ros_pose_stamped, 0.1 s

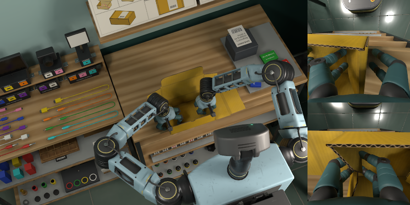R 472 -67 838, 7 0 -100, -1 100 0, 0, tips 17 -6 129, 19 6 129, -19 2 128, -19 -11 130. L 460 103 848, 0 -21 -98, 2 98 -21, 54, tips 19 37 129, 19 -34 127, -19 -33 126, -19 33 129. Base. Camera -290 302 2504, 46 -9 -88, -32 -94 -8
right_pose: {position: {x: 0.4722, y: -0.0671, z: 0.8383}, orientation: {x: -0.006, y: 0.999, z: 0.001, w: 0.035}}
right_gripper: {position: 0.0000}
right_thumb: {thumb_x: 0.0172, thumb_y: -0.0062, thumb_z: 0.1292}
right_index: {index_x: 0.0186, index_y: 0.0065, index_z: 0.1295}
right_middle: {middle_x: -0.0186, middle_y: 0.0017, middle_z: 0.1279}
right_ring: {ring_x: -0.0186, ring_y: -0.0115, ring_z: 0.1303}
left_pose: {position: {x: 0.4601, y: 0.1030, z: 0.8481}, orientation: {x: 0.008, y: 0.995, z: -0.104, w: 0.000}}
left_gripper: {position: 0.0542}
left_thumb: {thumb_x: 0.0185, thumb_y: 0.0366, thumb_z: 0.1286}
left_index: {index_x: 0.0186, index_y: -0.0338, index_z: 0.1271}
left_middle: {middle_x: -0.0186, middle_y: -0.0332, middle_z: 0.1262}
left_ring: {ring_x: -0.0186, ring_y: 0.0332, ring_z: 0.1286}
base: {forward: 0.0000, left: 0.0000, turn_left: 0.000}

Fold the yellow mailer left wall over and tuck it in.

right_pose: {position: {x: 0.4739, y: -0.0683, z: 0.8396}, orientation: {x: -0.006, y: 1.000, z: 0.001, w: 0.003}}
right_thumb: {thumb_x: 0.0189, thumb_y: 0.0216, thumb_z: 0.1100}
right_index: {index_x: 0.0186, index_y: -0.0339, index_z: 0.0949}
right_middle: {middle_x: -0.0186, middle_y: -0.0324, middle_z: 0.0974}
right_ring: {ring_x: -0.0186, ring_y: 0.0293, ring_z: 0.0977}
left_pose: {position: {x: 0.4614, y: 0.1080, z: 0.8421}, orientation: {x: 0.008, y: 0.999, z: -0.054, w: -0.002}}
left_gripper: {position: 0.0535}
left_thumb: {thumb_x: 0.0185, thumb_y: 0.0367, thumb_z: 0.1278}
left_index: {index_x: 0.0186, index_y: -0.0329, index_z: 0.1278}
left_middle: {middle_x: -0.0186, middle_y: -0.0329, middle_z: 0.1268}
left_ring: {ring_x: -0.0186, ring_y: 0.0331, ring_z: 0.1292}
base: {forward: 0.0001, left: 0.0001, turn_left: 0.000}
